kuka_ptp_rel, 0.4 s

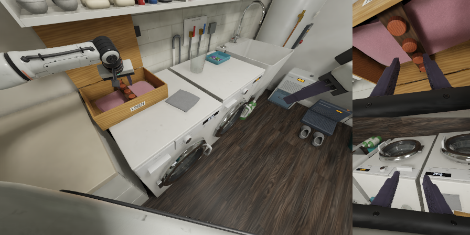R joints 138 65 -119 118 91 -76 16, 494 -298 260, 50 0 -86, -50 82 -29, 52. L joints 94 52 -96 89 60 -75 76, 631 385 126, 48 29 -83, -55 84 -2, 52. Torso joints 369. Base. Camera 147 14 485, 64 12 -76, 18 -98 0

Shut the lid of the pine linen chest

R: PTP_REL {A1 0.07, A2 -0.08, A3 0.07, A4 -0.17, A5 0.17, A6 -0.10, A7 -0.12}
L: PTP_REL {A1 2.26, A2 9.18, A3 1.12, A4 11.34, A5 -6.87, A6 7.03, A7 -2.28}
L: GRIP(30.5)
SET_torso({t1 -1.3})
